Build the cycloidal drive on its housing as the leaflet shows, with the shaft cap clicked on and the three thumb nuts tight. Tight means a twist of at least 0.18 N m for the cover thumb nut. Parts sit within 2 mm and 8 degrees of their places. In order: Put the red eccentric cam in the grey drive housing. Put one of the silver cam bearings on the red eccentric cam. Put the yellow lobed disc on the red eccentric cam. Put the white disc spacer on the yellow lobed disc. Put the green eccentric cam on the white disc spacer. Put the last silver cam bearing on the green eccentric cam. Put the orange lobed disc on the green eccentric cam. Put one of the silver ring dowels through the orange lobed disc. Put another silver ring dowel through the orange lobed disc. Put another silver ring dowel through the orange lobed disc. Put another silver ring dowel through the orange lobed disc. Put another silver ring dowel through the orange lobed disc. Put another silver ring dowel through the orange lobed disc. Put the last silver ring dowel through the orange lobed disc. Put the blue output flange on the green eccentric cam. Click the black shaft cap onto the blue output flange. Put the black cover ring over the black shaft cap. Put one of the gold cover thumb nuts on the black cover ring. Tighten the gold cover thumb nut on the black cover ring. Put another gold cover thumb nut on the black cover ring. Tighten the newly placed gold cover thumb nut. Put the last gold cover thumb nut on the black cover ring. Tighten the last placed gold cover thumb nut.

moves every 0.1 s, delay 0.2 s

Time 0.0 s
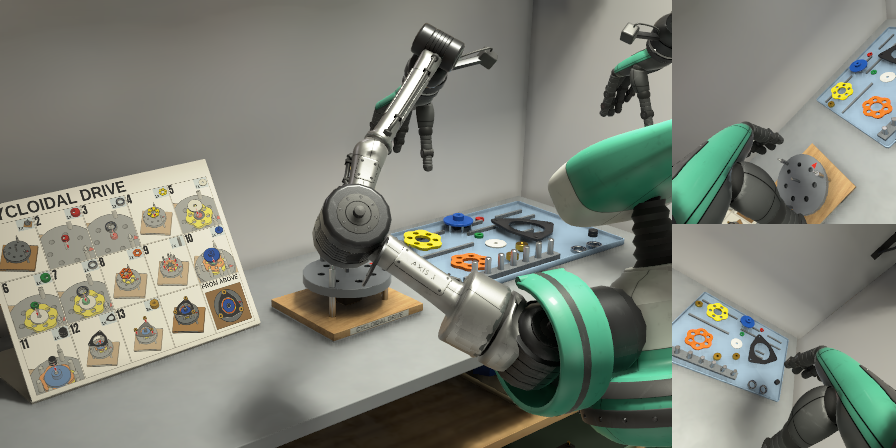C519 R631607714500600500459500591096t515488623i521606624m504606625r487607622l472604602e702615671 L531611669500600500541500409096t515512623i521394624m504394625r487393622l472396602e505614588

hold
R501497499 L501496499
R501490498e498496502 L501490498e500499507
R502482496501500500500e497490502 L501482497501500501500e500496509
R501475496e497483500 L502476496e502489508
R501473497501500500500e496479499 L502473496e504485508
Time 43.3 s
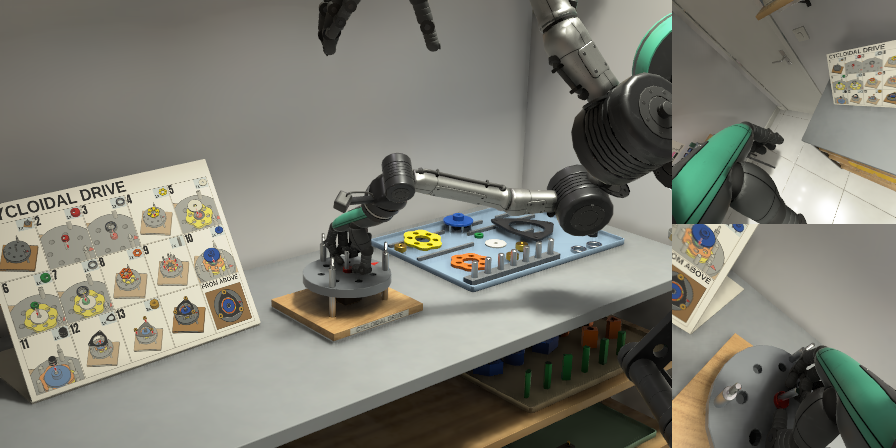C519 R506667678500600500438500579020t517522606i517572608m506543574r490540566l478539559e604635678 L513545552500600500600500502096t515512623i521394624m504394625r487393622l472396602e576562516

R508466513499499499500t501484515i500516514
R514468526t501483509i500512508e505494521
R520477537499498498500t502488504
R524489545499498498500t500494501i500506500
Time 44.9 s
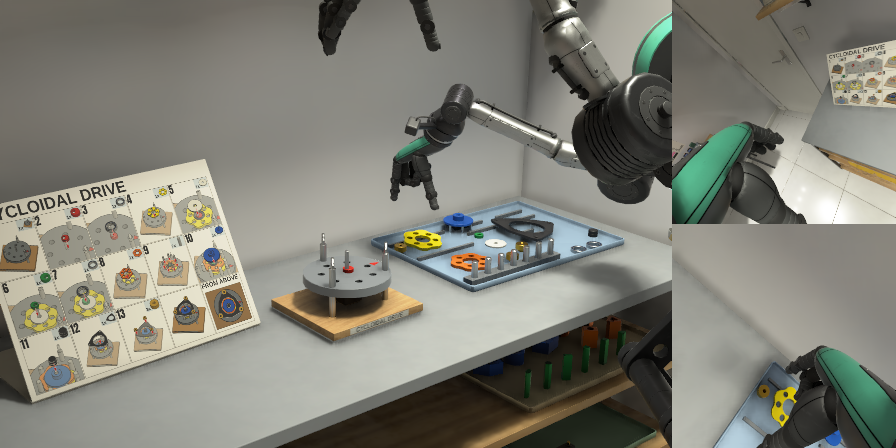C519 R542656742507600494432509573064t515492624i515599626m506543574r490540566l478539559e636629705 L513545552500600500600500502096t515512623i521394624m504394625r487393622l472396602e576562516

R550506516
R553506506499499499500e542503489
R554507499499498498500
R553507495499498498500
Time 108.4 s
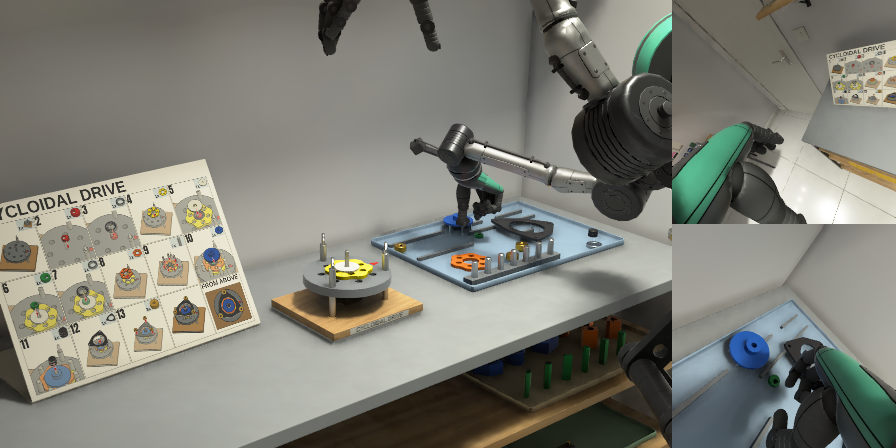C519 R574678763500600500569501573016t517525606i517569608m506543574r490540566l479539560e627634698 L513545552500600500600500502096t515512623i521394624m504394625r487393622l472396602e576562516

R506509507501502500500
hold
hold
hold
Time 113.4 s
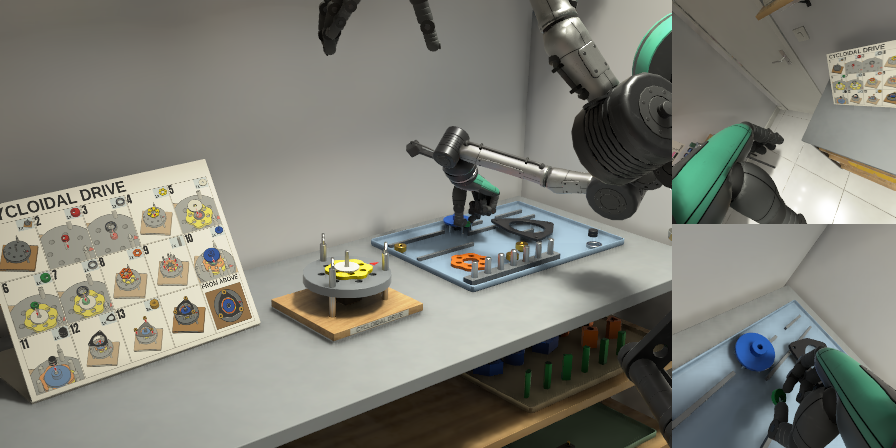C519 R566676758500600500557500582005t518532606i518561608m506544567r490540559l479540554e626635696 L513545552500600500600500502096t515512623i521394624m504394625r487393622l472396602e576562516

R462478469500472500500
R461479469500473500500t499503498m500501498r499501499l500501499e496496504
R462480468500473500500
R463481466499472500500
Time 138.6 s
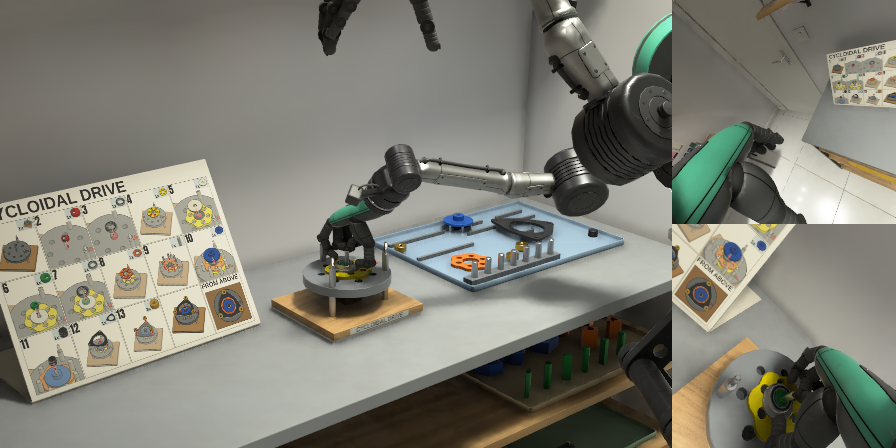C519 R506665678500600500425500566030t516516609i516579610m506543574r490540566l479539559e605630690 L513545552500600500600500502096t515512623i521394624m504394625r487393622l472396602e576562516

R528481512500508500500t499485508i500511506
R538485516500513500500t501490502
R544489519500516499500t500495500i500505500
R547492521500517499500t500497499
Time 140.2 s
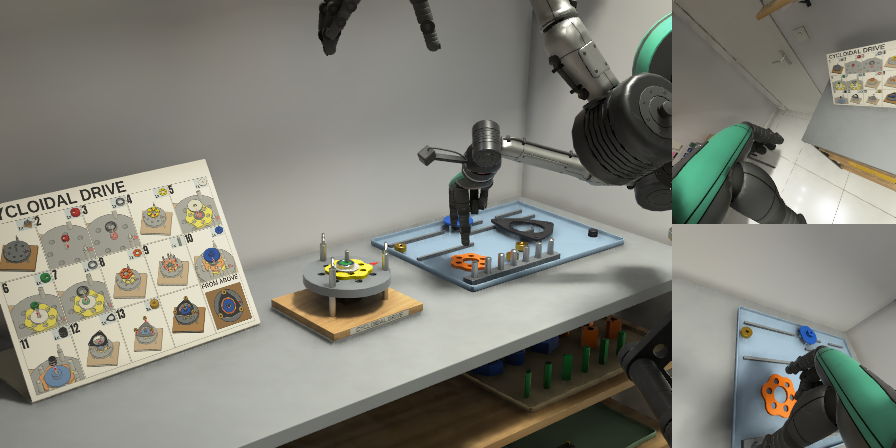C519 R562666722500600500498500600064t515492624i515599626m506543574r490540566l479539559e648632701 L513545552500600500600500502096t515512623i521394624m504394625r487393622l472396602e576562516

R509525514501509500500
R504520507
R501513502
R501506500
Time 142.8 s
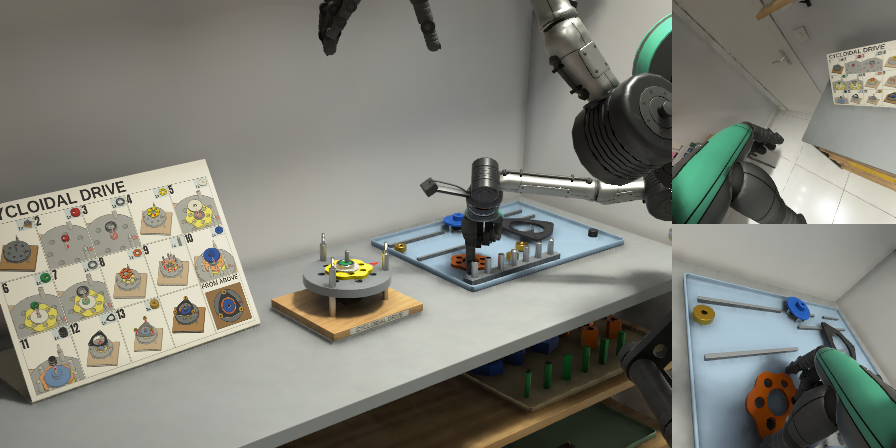C519 R568684732500600500515500599064t515492624i515599626m506543574r490540566l479539559e649635697 L513545552500600500600500502096t515512623i521394624m504394625r487393622l472396602e576562516

Ri500504499
hold
Rt500501500
R500500500t500505500i500496500
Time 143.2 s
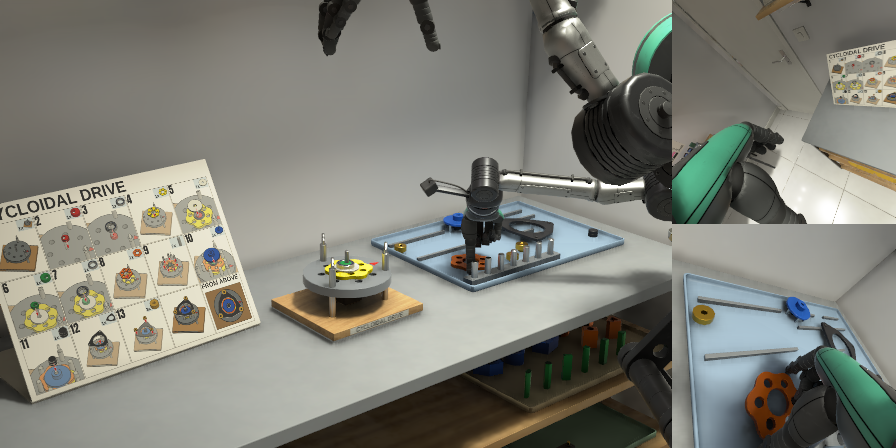C519 R568684732500600500515500599065t515492624i515601625m506543574r490540566l479539559e649635697 L513545552500600500600500502096t515512623i521394624m504394625r487393622l472396602e576562516

hold
R500499500t500506500i500494500
Rt500505500i500494500
Rt500506500i500493500
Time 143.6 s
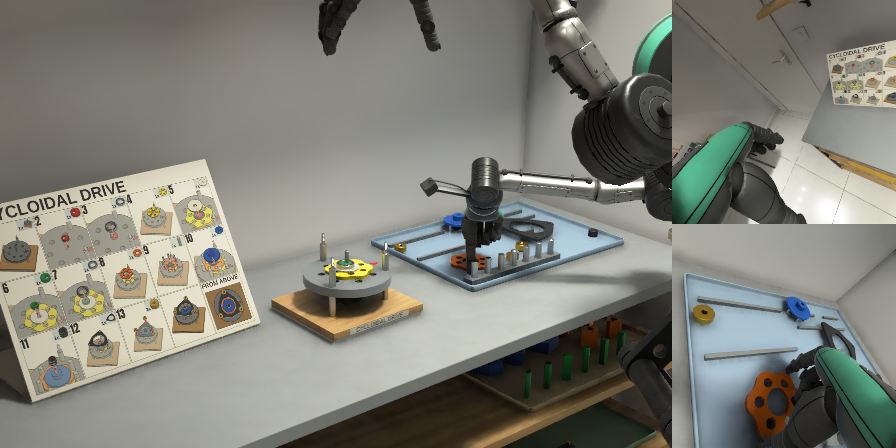C519 R568683732500600500515500599059t515496624i515598625m506543574r490540566l479539559e649635697 L513545552500600500600500502096t515512623i521394624m504394625r487393622l472396602e576562516

Rt500503500
Rt500506501i500495501r500500499
Rt500508501i500494501m500500497r500500497l500500498
Rt500510501i500492501
Rm500500497r500500497l500500497
Rm500500497r500500497
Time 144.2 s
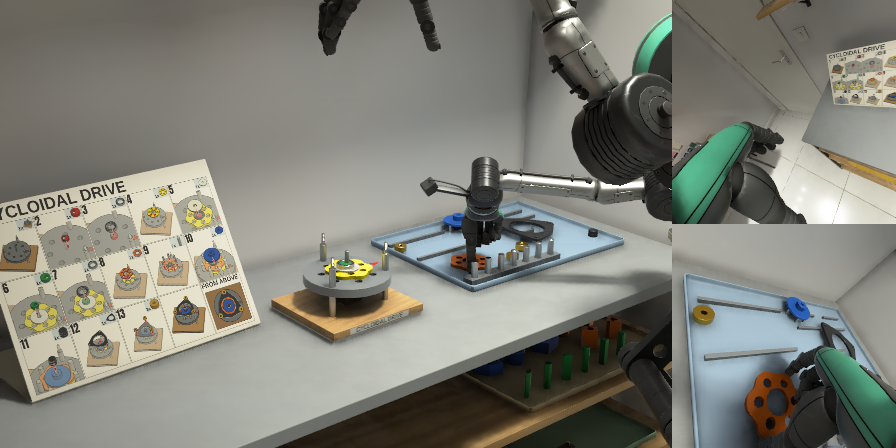C519 R568683732500600500515500599055t515499624i515594625m506544572r490540564l479539558e649635697 L513545552500600500600500502096t515512623i521394624m504394625r487393622l472396602e576562516

Rm500500497l501501498
hold
Rm500500497r500501498l500501498
hold
hold
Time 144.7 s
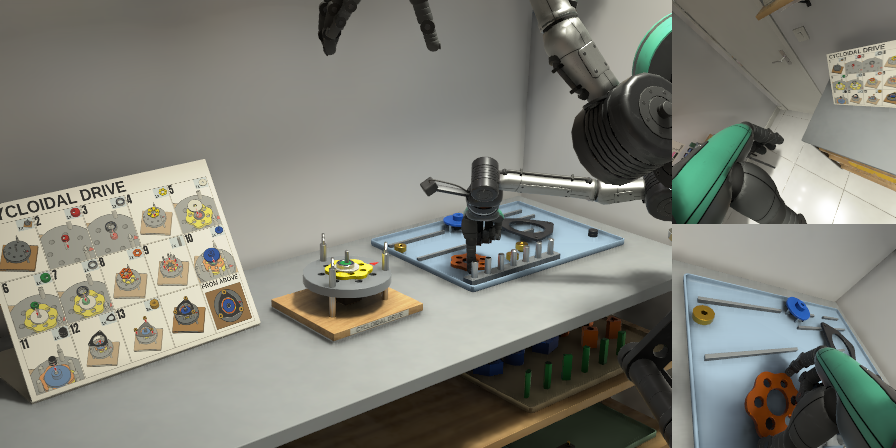C519 R568683732500600500515500599055t515499624i515594625m506544567r490541560l479541554e649635697 L513545552500600500600500502096t515512623i521394624m504394625r487393622l472396602e576562516

R500492499
R499483498
R492475493500496500500
R486472487500491499500
R480471482500486499500
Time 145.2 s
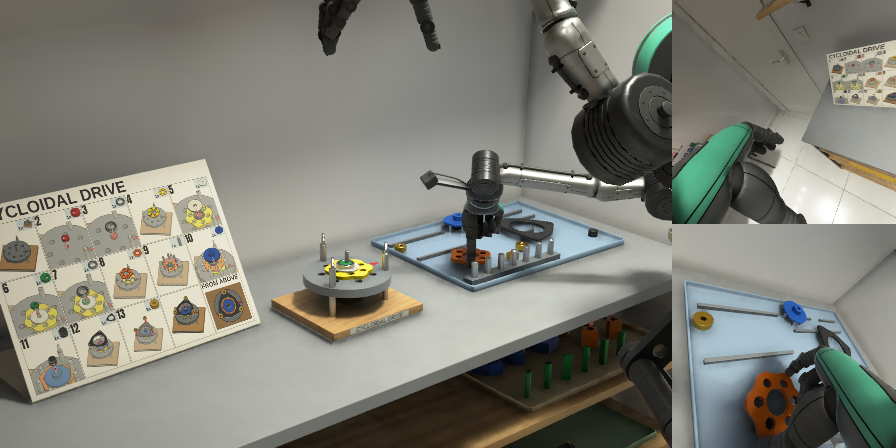C519 R567677730500600500513500599055t515499624i515594625m506544566r490541560l478541554e649635698 L513545553500600500600500502096t515512623i521394624m504394625r487393622l472396602e576562516

R476473479500483500500
R474475478500482500500e487493511
R473476476500481500500
R472477475500481500500
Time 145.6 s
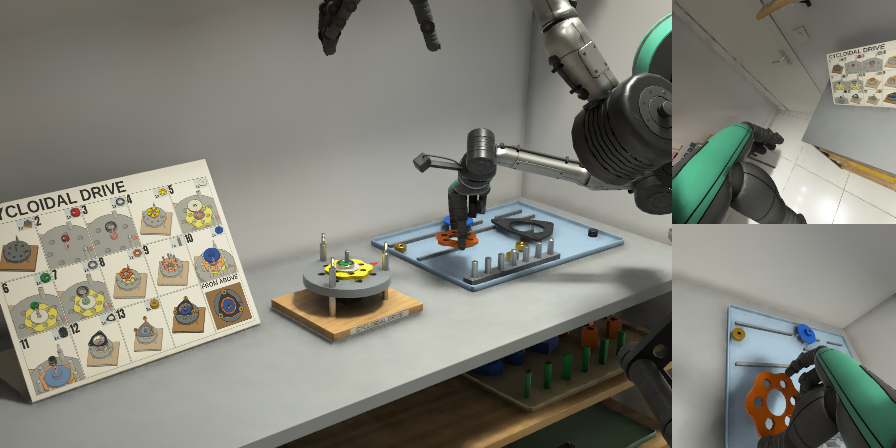C519 R557666722500600500490500600055t515499624i515594625m506544566r490541560l478541554e644632701 L513545552500600500600500502096t515512623i521394624m504394625r487393622l472396602e576562516

R471478475499481500500
R470480474499481500500
R470482474500481501500
R470484474500481501500
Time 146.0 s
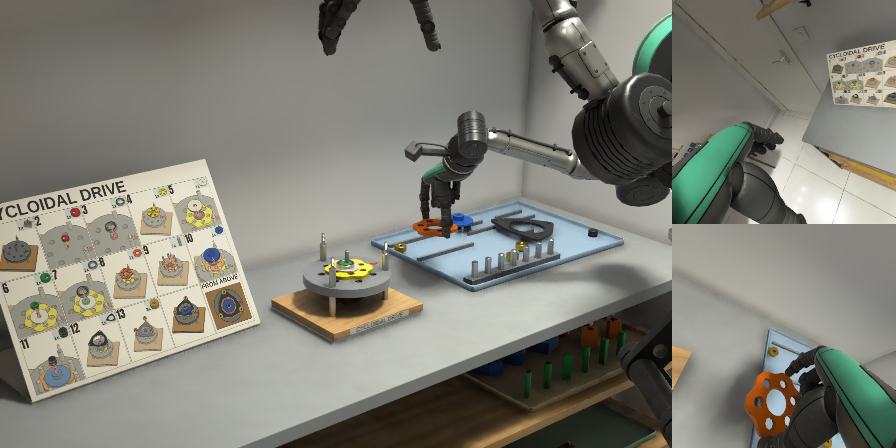C519 R544657711501600500463500593055t515499624i515594625m506544566r490541560l478541554e635630704 L513545552500600500600500502096t515512623i521394624m504394625r487393622l472396602e576562516

R469486473499480500500
R469489473500481500500
R468491472500481501500
R467494472499481501500
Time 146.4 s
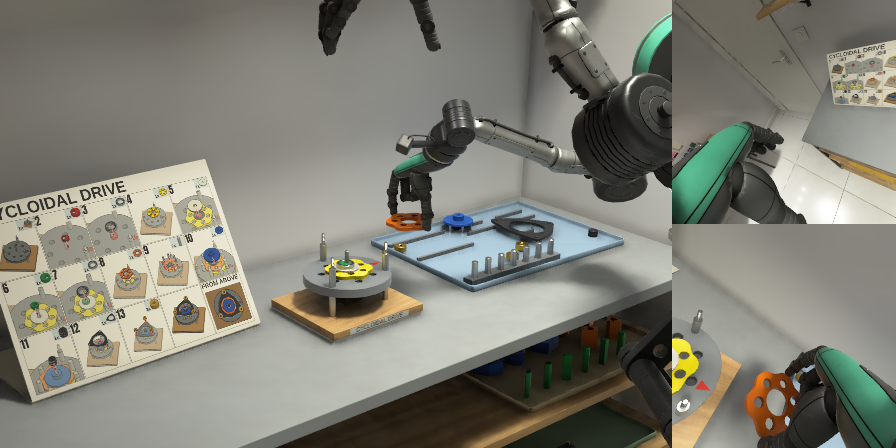C519 R531651700501600500438500578055t515499624i515594625m506544566r490541559l478541554e624628704 L513545552500600500600500502096t515512623i521394624m504394625r487393622l472396602e576562516

R467495472499481501500
R468498472500481501500
R469500472500481501500
R471503474499482500500
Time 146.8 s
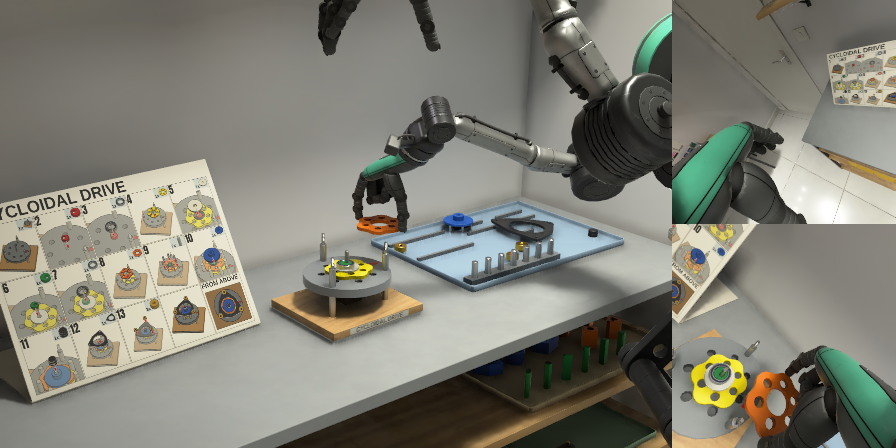C519 R517649688501600501418500558055t515499624i515594625m506544566r490541559l478541554e614627701 L513545552500600500600500502096t515512623i521394624m504394625r487393622l472396602e576562516

R474507478499485500500
R482511485500490501500
R490513491
R496510496499499501500
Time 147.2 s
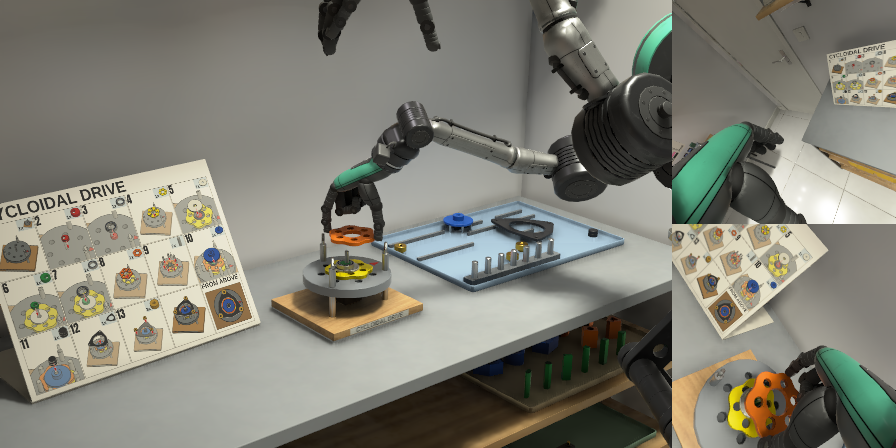C519 R506651678501600501408501539055t515499624i515594625m506544566r490541559l478541554e606626696 L513545552500600500600500502096t515512623i521394624m504394625r487393622l472396602e576562516

hold
hold
hold
hold
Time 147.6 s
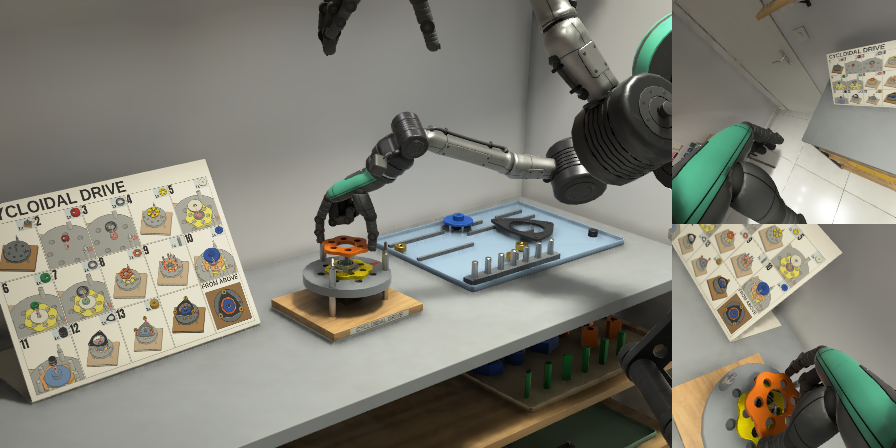C519 R505654677500600500407500538055t515499624i515594625m506544566r490541559l478541554e606627696 L513545552500600500600500502096t515512623i521394624m504394625r487393622l472396602e576562516

hold
R500501500
R500502500500499500500
R500503500
R500504501
R500505500
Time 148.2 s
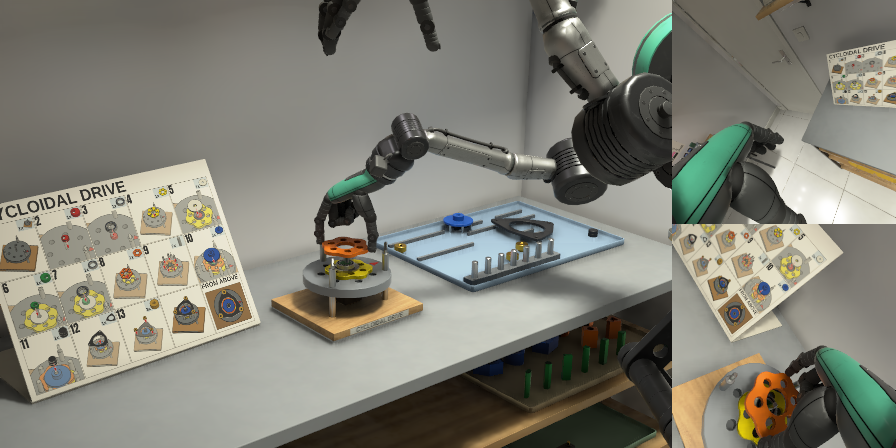C519 R505655677500600500407500537055t515499624i515594625m506544566r490541559l478541554e606627696 L513545552500600500600500502096t515512623i521394624m504394625r487393622l472396602e576562516

R501505500
R501505500
R500505500e501499503
R500506499
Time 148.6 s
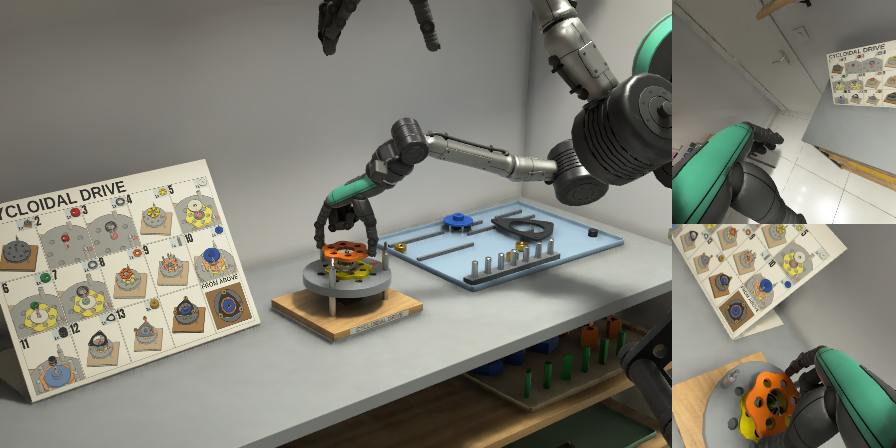C519 R505657678500600500407500537055t515499624i515594625m506544566r490541559l478541554e607628695 L513545552500600500600500502096t515512623i521394624m504394625r487393622l472396602e576562516

R500505499
R501505499
R500504500
R500503501
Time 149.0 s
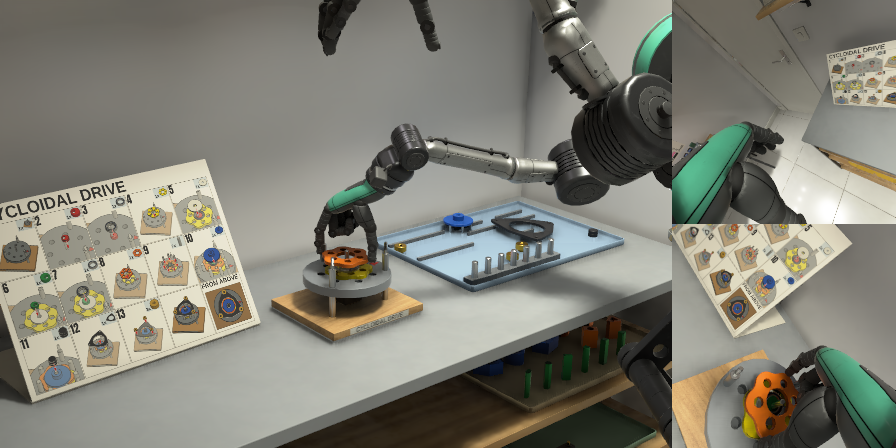C519 R505660677500600500407500537055t515499624i515594625m506544566r490541559l478541554e607628696 L513545552500600500600500502096t515512623i521394624m504394625r487393622l472396602e576562517

hold
R500501501
hold
hold
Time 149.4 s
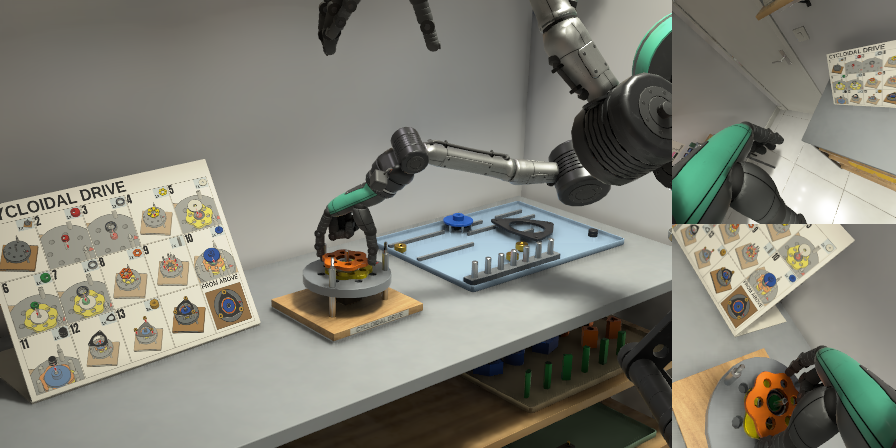C519 R505661677500600500407500537055t515499624i515594625m506544566r490541559l478541554e608628696 L513545552500600500600500502096t515512623i521394624m504394625r487393622l472396602e576562517

R500500500
hold
R500501501
hold
R500501501
hold
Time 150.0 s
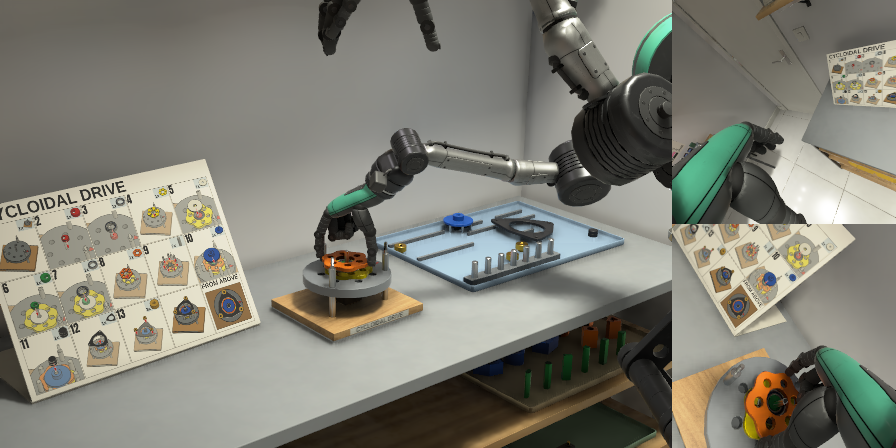C519 R505661678500600500407500537055t515499624i515594625m506544566r490541559l478541554e608628696 L513545552500600500600500502096t515512623i521394624m504394625r487393622l472396602e576562517

R500501500
hold
R500502499
R500503499
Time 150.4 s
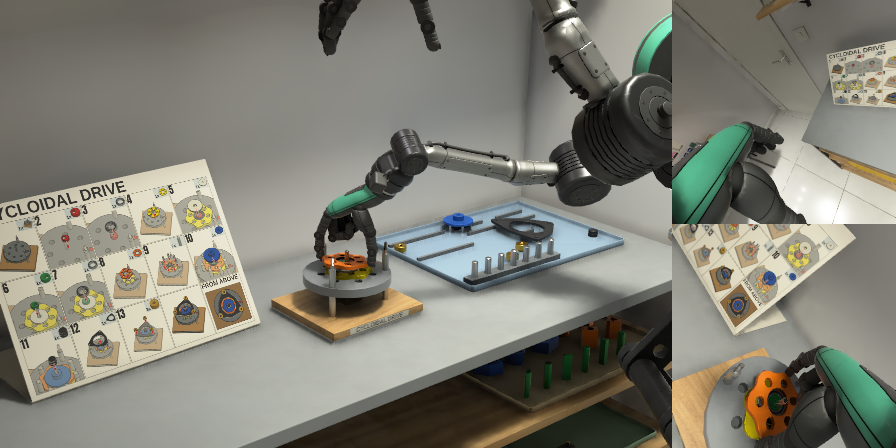C519 R505662678500600500407500537055t515499624i515594625m506544566r490541559l478541554e608628696 L513545552500600500600500502096t515512623i521394624m504394625r487393622l472396602e576562516

hold
hold
hold
R501500500t500507501i501493501r500501499
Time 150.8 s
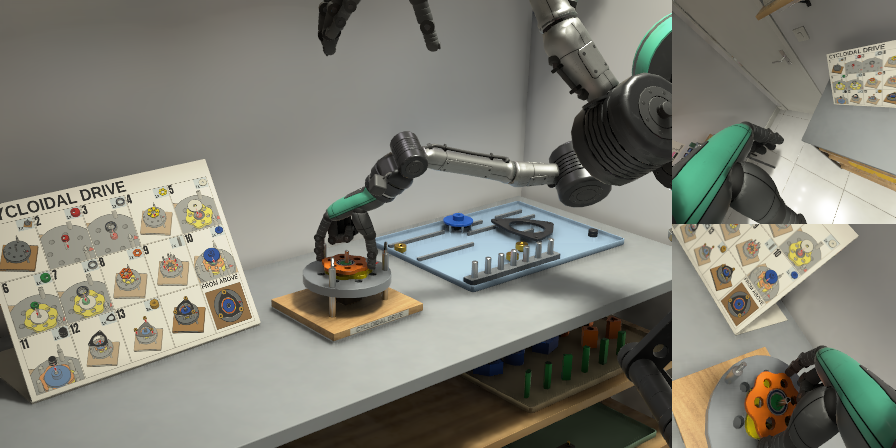C519 R505662678500600500407500537055t515499624i515594625m506544566r490541559l478541554e608628696 L513545552500600500600500502096t515512623i521394624m504394625r487393622l472396602e576562516

Rt500503500i500497500
R500499500t500499500i500501500r500499500
Rt500499500r500499501
Rt500498500i500502500
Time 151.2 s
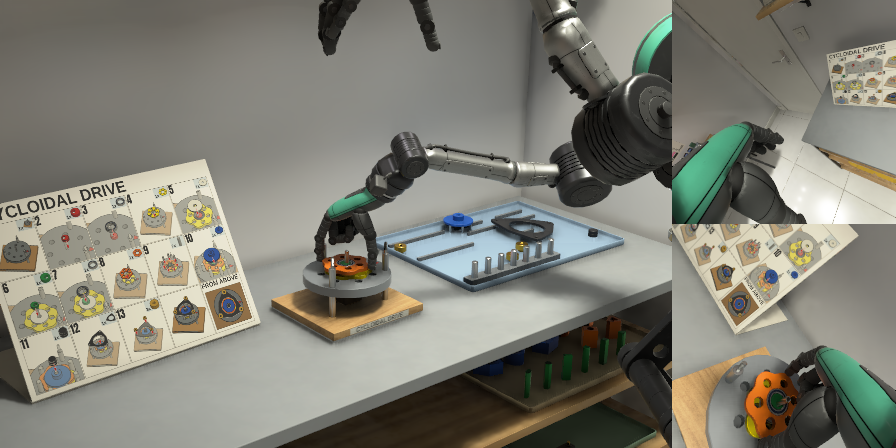C519 R505662678500600500407500537056t515498624i515595625m506544566r490542559l478541554e608628696 L513545552500600500600500502096t515512623i521394624m504394625r487393622l472396602e576562516

Rt500498500i500502500
Rt500496500i500505500
Rt500495500i500506500m500500504r500500502l500500502
Rt500497500i500504500m500500506r500500504l500500503
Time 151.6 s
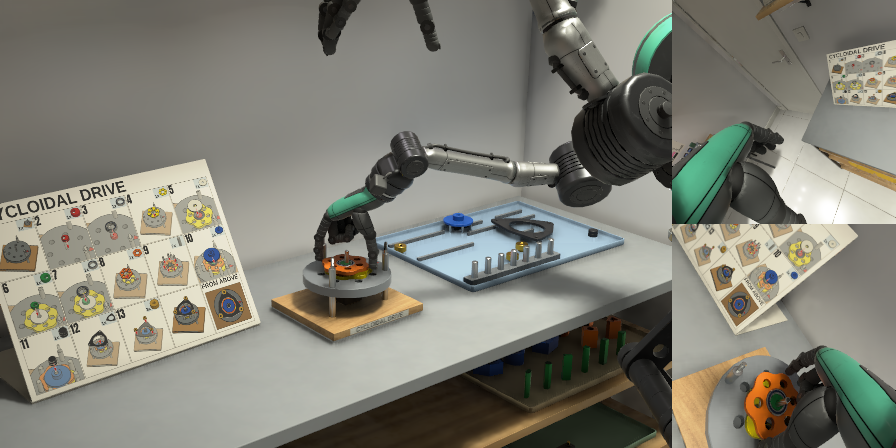C519 R505662678500600500407500537060t515495624i515598625m506544566r490541560l478541554e608628696 L513545552500600500600500502096t515512623i521394624m504394625r487393622l472396602e576562517

Ri500501500m500500506r500500504
Rm500500504r500500504
R500496500i500499500l500500502
R501492500m500500502
